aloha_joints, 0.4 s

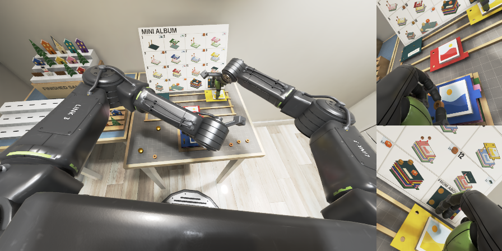R joints 71 22 -78 71 45 -60 47, 647 -90 47, 2 0 -100, 99 14 2, 68, tips 15 5 125, 24 88 126, 6 89 125, -10 40 66, -21 39 59. L joints 82 7 -101 119 53 -112 138, 359 -3 69, 1 -1 -100, -89 -46 0, 3, tips 18 -33 106, 19 -58 108, 7 -44 65, -10 -42 58, -22 -41 53. Torso joints 390. Base. Head 5 57. Camera 94 5 546, 55 5 -84, 9 -100 0
[1.434, 0.128, -1.759, 2.084, 0.917, -1.950, 2.408, 0.03, 0.018, -0.033, 0.106, 0.019, -0.058, 0.108, 0.007, -0.044, 0.065, -0.010, -0.042, 0.058, -0.022, -0.041, 0.053, 1.245, 0.385, -1.366, 1.235, 0.791, -1.048, 0.813, 0.71, 0.015, 0.005, 0.125, 0.024, 0.088, 0.126, 0.006, 0.089, 0.125, -0.010, 0.040, 0.066, -0.021, 0.039, 0.059, 0.390, 0.000, 0.000, 0.000, 0.086, 0.987]

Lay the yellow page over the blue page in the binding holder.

[1.548, 0.173, -1.802, 2.164, 1.146, -1.978, 2.704, 0.00, 0.018, -0.039, 0.103, 0.020, -0.052, 0.105, 0.007, -0.045, 0.063, -0.010, -0.043, 0.056, -0.021, -0.042, 0.051, 1.245, 0.385, -1.366, 1.234, 0.792, -1.048, 0.812, 0.71, 0.015, 0.005, 0.125, 0.024, 0.088, 0.126, 0.006, 0.089, 0.125, -0.010, 0.040, 0.066, -0.021, 0.039, 0.059, 0.390, 0.000, 0.000, 0.000, 0.086, 0.987]
